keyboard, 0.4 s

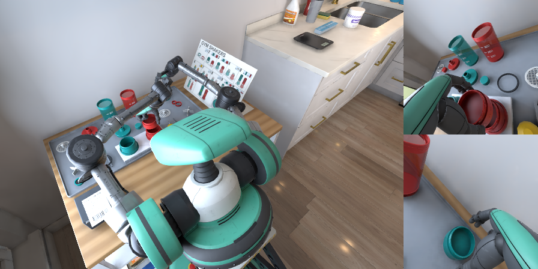R -231 722 976, 1 100 0, -80 1 60, 90, tips 15 -6 124, 24 99 125, 6 99 125, -10 40 66, -22 39 60. L -252 666 672, 1 100 0, 95 -1 -30, 65, tips 15 -7 125, 24 -87 126, 6 -87 125, -10 -42 56, -22 -42 51. Base. Camera 786, -1 75 66, 100 2 0

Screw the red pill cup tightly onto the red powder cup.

R> a2 f1 w1 x1 L> f10 x15
